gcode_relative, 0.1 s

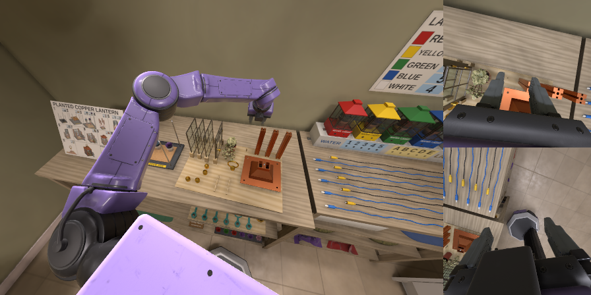R 461 -480 399, 0 0 -100, -71 -71 0, 94. L 681 125 248, 42 10 -90, 27 -96 2, 45. Base. Head 26 50. Camera 120 33 693, 58 28 -77, 44 -90 0

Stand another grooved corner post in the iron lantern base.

T2 G91 G1 X4.1 Y-8.0 Z-4.0 A0.2 B-0.3 C-1.0 S44.7
